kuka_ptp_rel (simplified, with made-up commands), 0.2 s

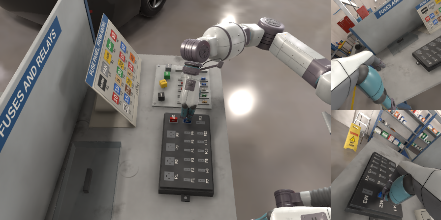R joints 114 67 -66 111 114 -68 -37, 663 -238 77, 3 9 -100, 22 97 10, 0, tips 21 48 153, 25 62 154, 9 54 86. L joints 151 70 -67 136 -84 101 -114, 499 249 288, 0 0 -100, -100 0 0, 119, tips 22 14 152, 30 -130 154, 6 -130 154. Torso joints 277. Camera 740 411 905, 1 -63 -77, -100 -4 1

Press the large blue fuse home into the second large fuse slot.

R: PTP_REL {A1 0.02, A2 -0.03, A3 -0.01, A4 0.00, A5 -0.03, A6 -0.01, A7 0.05}
R: SET_thumb({thumb_x -1.1, thumb_y -7.4, thumb_z 3.0})
R: SET_index({index_x -0.9, index_y 7.9, index_z 2.9})
R: SET_middle({middle_x 0.0, middle_y 0.4, middle_z 1.4})
L: PTP_REL {A1 -0.02, A2 0.06, A3 0.00, A4 -0.01, A5 0.00, A6 -0.03, A7 -0.06}
